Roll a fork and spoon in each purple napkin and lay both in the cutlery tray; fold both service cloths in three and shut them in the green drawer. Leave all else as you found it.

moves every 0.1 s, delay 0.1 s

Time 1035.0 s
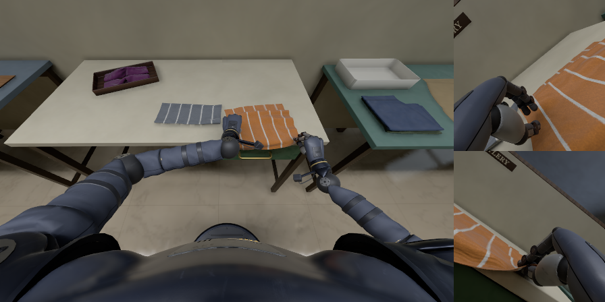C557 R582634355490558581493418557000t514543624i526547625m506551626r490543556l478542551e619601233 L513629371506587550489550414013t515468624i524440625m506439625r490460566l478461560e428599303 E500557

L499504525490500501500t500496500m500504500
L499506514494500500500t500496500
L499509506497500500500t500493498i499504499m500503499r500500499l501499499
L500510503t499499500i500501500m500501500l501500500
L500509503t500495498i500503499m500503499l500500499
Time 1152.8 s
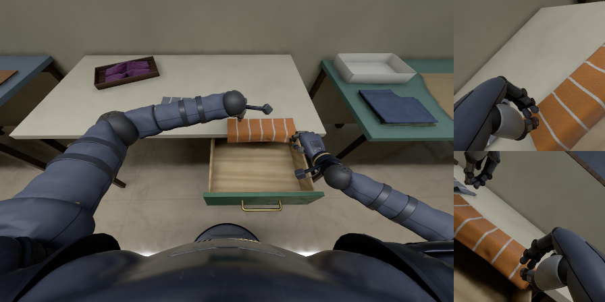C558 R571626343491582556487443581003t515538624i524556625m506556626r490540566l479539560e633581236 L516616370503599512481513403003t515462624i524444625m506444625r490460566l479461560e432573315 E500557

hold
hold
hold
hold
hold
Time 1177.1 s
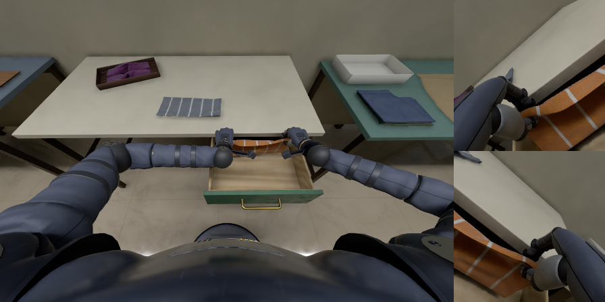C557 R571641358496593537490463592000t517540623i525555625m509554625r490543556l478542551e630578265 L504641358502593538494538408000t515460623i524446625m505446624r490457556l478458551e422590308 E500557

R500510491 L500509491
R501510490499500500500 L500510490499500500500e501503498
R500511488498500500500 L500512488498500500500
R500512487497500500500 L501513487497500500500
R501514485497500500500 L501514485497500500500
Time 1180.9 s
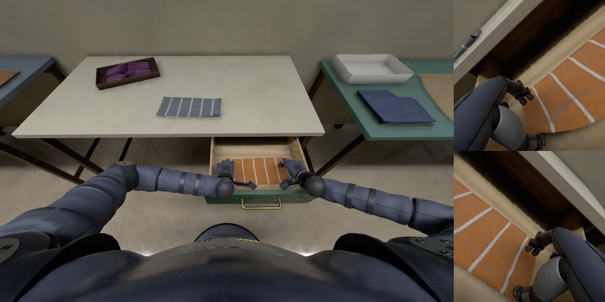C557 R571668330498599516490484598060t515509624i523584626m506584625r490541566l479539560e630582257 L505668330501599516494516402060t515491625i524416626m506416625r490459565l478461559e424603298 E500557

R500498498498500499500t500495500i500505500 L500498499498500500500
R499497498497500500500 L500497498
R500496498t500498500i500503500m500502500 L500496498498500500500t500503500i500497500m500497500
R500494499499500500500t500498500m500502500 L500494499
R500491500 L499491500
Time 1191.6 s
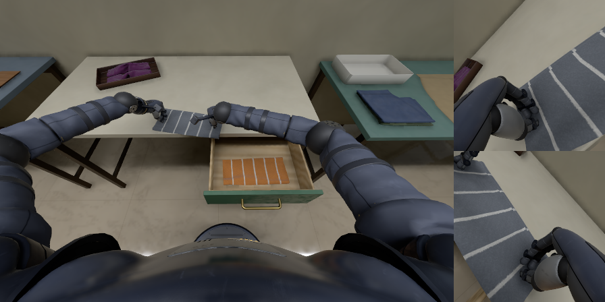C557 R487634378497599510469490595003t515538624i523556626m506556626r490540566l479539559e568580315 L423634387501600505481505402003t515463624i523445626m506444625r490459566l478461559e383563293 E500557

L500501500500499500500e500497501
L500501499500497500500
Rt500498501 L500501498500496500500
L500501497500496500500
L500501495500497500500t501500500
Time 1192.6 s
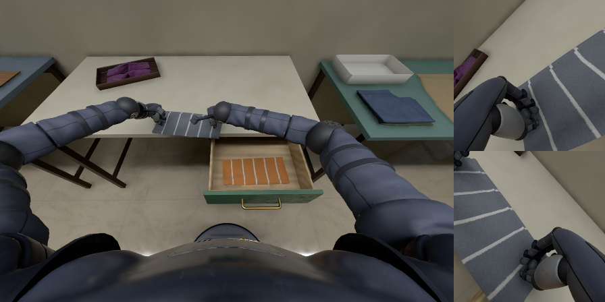C557 R487634378497599510469490595003t515538625i523556626m506556626r490540566l479539559e568579315 L423634383500600506493506400002t515462624i523445626m506444625r490459566l478461559e381563290 E500557

L500501487500496500500
L500501486500497500500
L499501489499497500500
L500501495t500501501
L500501499500500500500
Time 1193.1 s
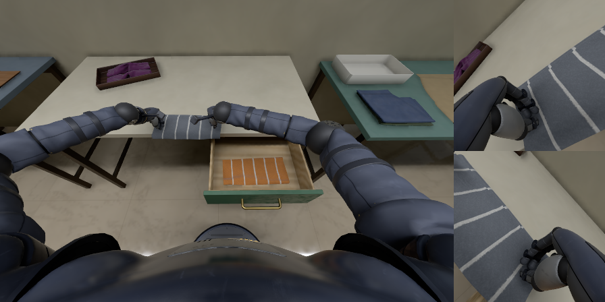C557 R487634378497599510469490595003t515538624i523556626m506556626r490540566l479539559e569579315 L422634376500600505499505400002t515462624i523445626m506444625r490459566l478461559e378564286 E500557

Li500499499
hold
Lt500502500
R500497500t499495501i500503500m500504500 L500497500t500506500i500497501m500496500
R500490500501501501500t499494501 L500489500502501500500t500507500i500497501
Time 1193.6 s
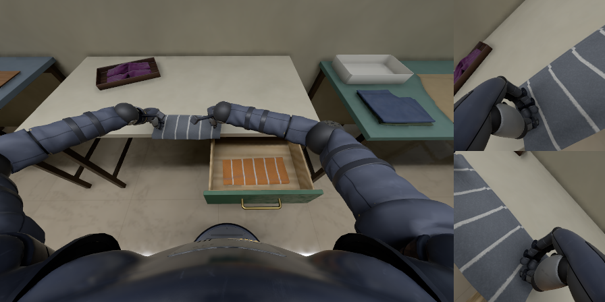C557 R487634378497599510469490595003t515537624i523556626m506556626r490540566l479539559e568579315 L422634376500600506499506400003t515462625i523444625m506444625r490459566l478461559e377564286 E500557

R500486499503502501500t500496500 L500484499504501500500t500505500
R500486498503502501500t500500499 L500484498504501500500t500501500
R500489495504502501500t501495500i500507500m500506500 L500488495506501500500t500506500i500492500m500493500
R501492490508503502500t500487500i500515500m500515500 L499492491510502500500t500514500i500484500m500485500
R501495484511502503500t500485500i500517500m500516500e512507495 L500494485512502499500t500515500i500484500m500485500
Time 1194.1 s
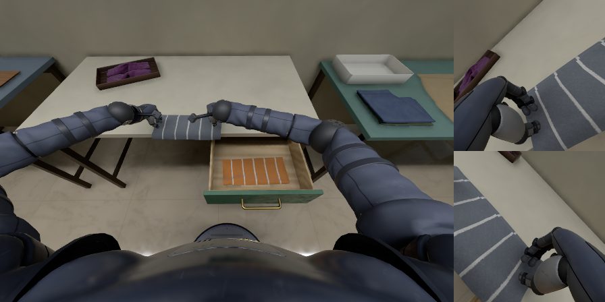C557 R487627377496599516473483595017t515530625i523562626m506563626r490540566l479539559e570579315 L422627375500599515497515401019t515470625i523437626m506436625r490459566l478461559e375562282 E500557

R501495477512502503500e513509493 L500494478513502499500m500490500
R501495473512502503500e511513491 L500496474514502499500
R500497471512502503500e508515490 L499497474514501499500
R501498474512502503500e506515491 L499498477513501499500
R500499480512502503500e503514491 L500499482513502499500
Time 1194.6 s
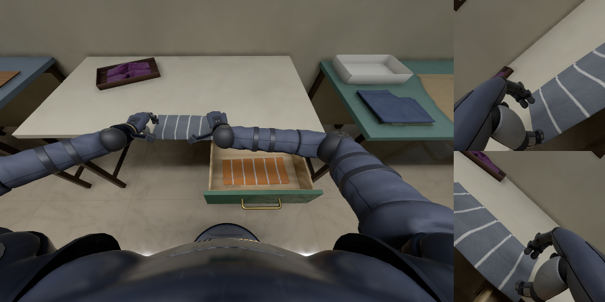C557 R487625364491592539479460589044t515517625i523577626m506577626r490540566l479539559e576585311 L422624363502592539494539408045t515483625i523423626m506423625r490459566l478461559e368563267 E500557

R500503486513503503500t500493500i500506500m500507500e500515491 L500503487514502499500t500507500i500493500m500493500
R500508490514503503500t500489500i500510500m500510500 L500508492516502499500t500510500i500489500m500489500
R499513493516502503500 L501513494517501499500t500509500m500491500
R499518495516502503500 L501517495517501499500
R499521496516502503500 L501520496517502499500e507520504
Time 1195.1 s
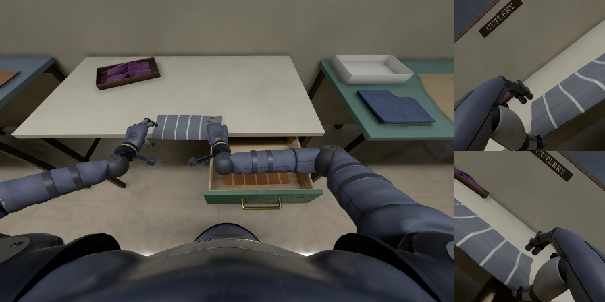C557 R486628358488577563486436576064t514507625i523586626m506586626r490540566l479539559e577594305 L422628358506577564493564424064t515493625i524413626m506413626r490459566l478461559e367567259 E500557

R499519496517502503500 L502519497517502498500e508522504
R499516499513502502500t501497500i500503500m500504500 L502515500513502498500t500503500i500497500m500497500e508520504
R499511503506501501500 L501512503
R500508508 L501508508
R500507513 L500507513
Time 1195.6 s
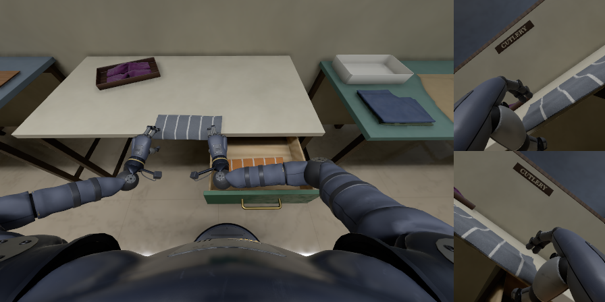C557 R486636359488561578490421561070t515504625i523589626m506590626r490540566l479539559e572602300 L423636359510562578493579439071t515496625i524410626m506410626r490459566l478461559e371577261 E500557

R500506517t500499500e495496505 L500506517
R500504520e495494506 L499505520
R499503516 L500503516
R500501507 L500501507
hold
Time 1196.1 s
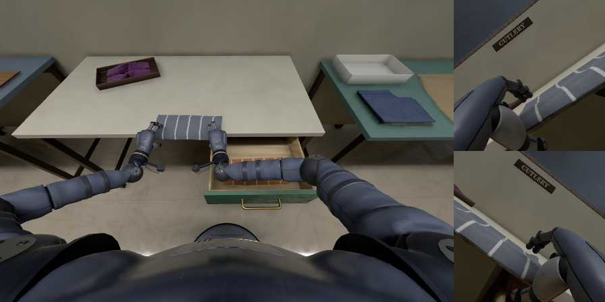C557 R486639367488562578490421561072t515503625i523590626m506591626r490540566l479539559e569601301 L423639367509562578493579439071t515496625i524410626m506410625r490459566l478461559e374582265 E500557

R501499500
L500499500
hold
R500500500
hold
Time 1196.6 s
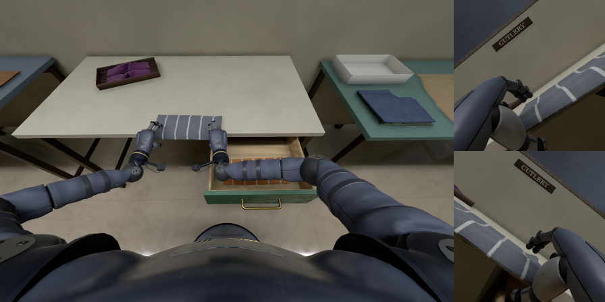C557 R486639367488562578490421561072t515503625i523590626m506591626r490540566l479539559e569601301 L422639367509562578493579439071t515496625i524410626m506410625r490459566l478461559e374582265 E500557

hold
R500500503 L500499504
R499500508 L500499508
R499500510 L500499510
R500499508t500503500i500498500m500497500 L500499509t500498500i500503500m500503500
R501497503t500507500 L500497504t500497500i500501500m500502500
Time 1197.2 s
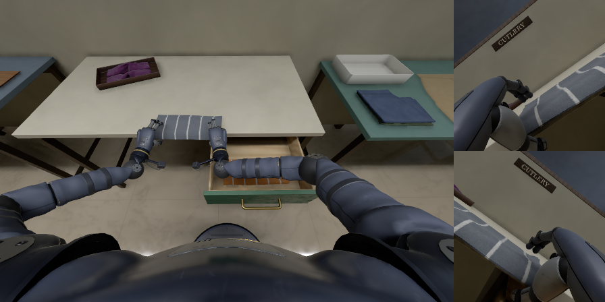C557 R486639371488562578490421561072t515503625i523590626m506590626r490540566l479539559e568600302 L422638371509562578493579439071t515496625i524410626m506410625r490459566l478461559e375582267 E500557

R500494498t500502500 L500494498t501488500i500505500m500506499r500500498l501500498
R500493496t500503500i500496500m500496500 L500493495t500497500m500504500r500500501l500500501
R501494495t500504500m500495500 L500494495t500497500m500505500l500500501
R501494495t500504500i500497500m500495500 L500494495t500499500i500504500
R501494496t500504500i500496500m500495500 L500494495t500497500i500504500m500505500
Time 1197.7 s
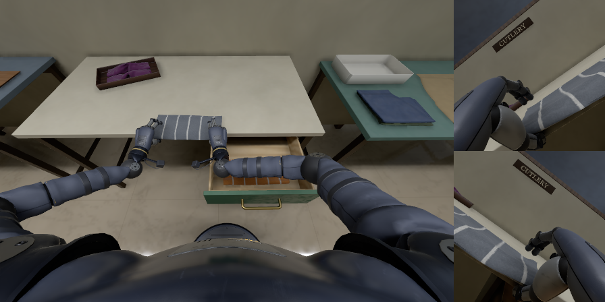C557 R486636369488562578490421561059t515510625i523585626m506584626r490540566l479539559e569600302 L422635370509562578493579439058t515489625i524415626m506417625r490460566l478461559e374581266 E500557

R501493496499500500500t500504500i500496500m500495500 L500493496i500504500m500505500
R501493497498500500500i500492500m500495500e504495504 L500493497498500500500t500497500i500504500m500505500
R500493498497500500500t500504500i500495500m500494500 L499493499497500501500t500496500i500505500m500505500
R500493500496500499500t500504500i500495500m500494500 L500493500496500501500t500492500i500505500m500505500
R500494502495500499500t500504500i500494500m500495500 L500494502494500501500t500496500i500506500m500505500
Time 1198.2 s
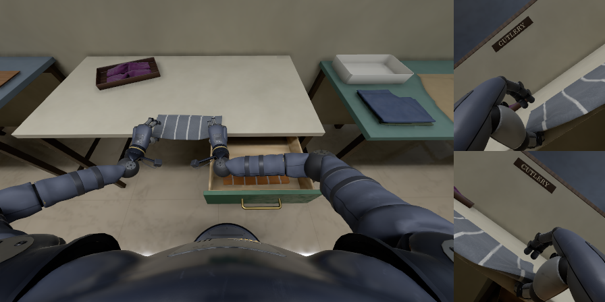C557 R486632368488565575490424564046t515515625i523577626m506576626r490540566l479539559e571598303 L422632368509564576492577436046t515484625i523422626m506424625r490459566l478461560e372578264 E500557

R500496503494500499500t500508500i500494500m500494500 L500495503494500501500t500496500i500506500m500505500
R500498504493500499500t500504500i500494500 L500497504494500500500t500495500i500506500m500505500
R500499504493500499500t500505500i500495500m500496500 L500499503493500500500i500506500m500504500
R500500502495500499500t499505500 L500500502495500501500t500495500
R500500500497500499500t500502499m500498499 L500501500497500501500t500493498i500505499m500504499r500500499
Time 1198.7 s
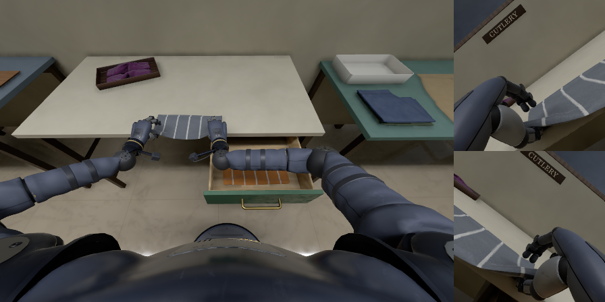C557 R486631369489573567489432572031t515522625i523568626m506568626r490540566l479539559e572595305 L422630369508573568491568427030t515477625i523432626m506432625r490459566l478461560e371574265 E500557

Rt500507499i500495499m500495499r500500499l500500499 Lt499498500i500500499m500501500
R501500500t500502500i501500500m501500500r500500501l501500500 Li500499500
Ri500501500m500501500r500500501
Rl500500501 Lm500499500
Ri500501500 Lr500500501
hold
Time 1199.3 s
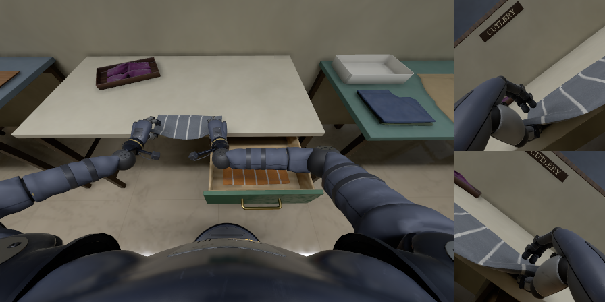C557 R486631369490575566488433574025t515527624i524567626m506567625r490540566l479539560e573595305 L422630369507574567491567426027t515474625i524433626m506433625r490460566l478461560e370574265 E500557

Rt500502500i500498500m500498500 Lt500498499i500501500
R500501500497500500500t500506499i500497500r500500499l500500499 L500501500497500500500t501493498i500503499m500502499r500500499
R500501500494500499500t500504500i500496500m500498500l501500500 L500502500494500500500t500495500i500504500m500503500r499500500
R500501500494500499500t500505499i500497499m500498499 L500501500493500501500i500504500m500504500
R500502499494500499500t501513496i499493498m500494498r500500497l500500498 L501501499494500501500t500498501i500504501m500504501
R500502498t500502500i500497500m500496500r500500501l499500500e501495503 L500501498t500497500i500504500m500504500
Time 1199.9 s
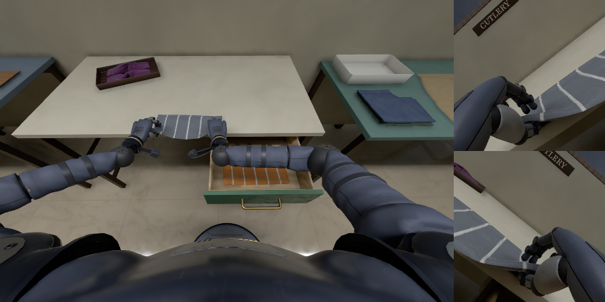C557 R486632369491580560488439579015t515533624i524562625m506564624r490540566l479539560e573594306 L422631369507580560491561421017t515469625i524437625m506436625r490460566l478461560e370572266 E500557

R501501498t499500501i500498501m500498501r500500501l500500501e501497502 L500501498499500500500t500494498i500503499m500502499r500500499
R500501498t499497502i501498501m500498501 L500502498t501484495i499508497m500507497r500500497l501500498
R500502497t500501501i500496500m500496501 L500502498t500497500i500504500m500504500r501500500l501500500
Rt500501500i500499500m500498500 L500501498
R501500499t501512496i499494498m500495498r500500499l500500498 Lt500502501i500499501m500499501r500500501l500500501
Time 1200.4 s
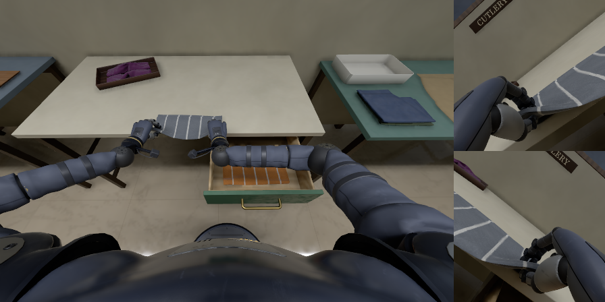C557 R486633368491581558487441580007t515536624i524557625m506558625r490540566l479539560e573594306 L422632368507581559491559420003t515461623i523444625m506442624r490460565l479461559e370571265 E500557

Rt502522491i498489496m499491495r500500497 L500500499t501487495i499506497m499506497r500500498l500500498
Rt502522491i498488496m499490495l501500497 Lt503476490i498511495m499511495r500500497
Rt502519492i498490496m500492496r500500497 Lt502481492i498509496m499509496r500500497l501500497
Rt503522490i497489495m500490495r500500497l501501497 Lt503479490i498510496m500510495r500500497l501499497
Rt503525488i497486494m499488494r500500497 Lt503476488i498512495m500511494r500500497
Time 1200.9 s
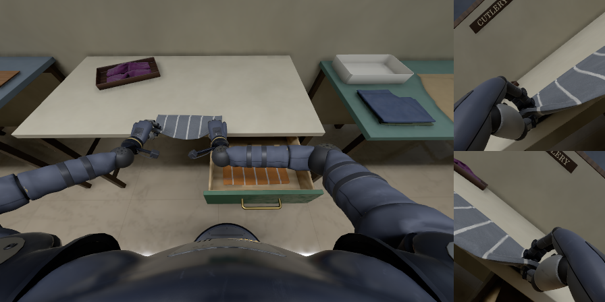C557 R486633368491581558487441580000t515540623i524555625m506556624r490540562l479539557e573594306 L422632367507581559491559420000t515459623i523445624m506444624r490460563l479461557e370571265 E500557

Rt503526488m499488494r500500497l500500498 Lt503475488i498513495r500500497l500500498
Rr500500497l500500498 Lt503475488m499512494r500500497l500500498
Rt503526487i497485494l500500498 Ll500500498
Rt503527487m499487494r500501498l500501498 Li497514494r500499498l500499498
Rl500501498 Lt503474487m498513494l500499498
Rr499501499 Lr499499498
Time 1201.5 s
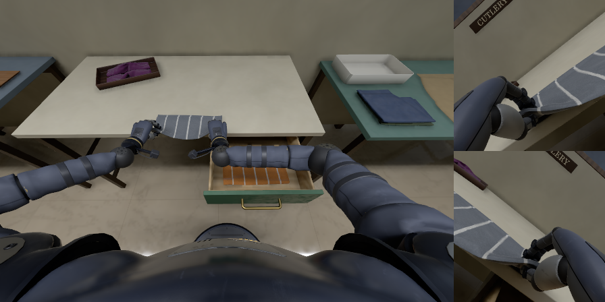C557 R486633368491581558487441580000t516541623i525555625m507556625r491541558l479541552e573594306 L422632367507581559491559420000t516458623i523444625m508444624r491459558l479459552e370571265 E500557

Ri496484493m498487493r499501499l500501499 Ll500499499
Lr499499499
Rr500501499 Lr500498499
Rr500501499
Rm500486493
Rr500501499
hold
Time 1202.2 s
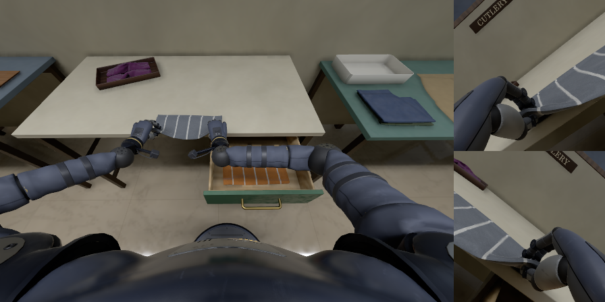C557 R486633368491581558487441580000t516540623i526554625m506556625r490542556l478542551e573594306 L422632367507581559491559420000t516458623i523444625m507445624r490457556l478458551e370571265 E500557

hold
Rt502528487
R500495502498500500500 L500495502498500500500
R500487506495500499500 L499486506495500501500
R500481509494500499500t502529486 L499480509494500501500
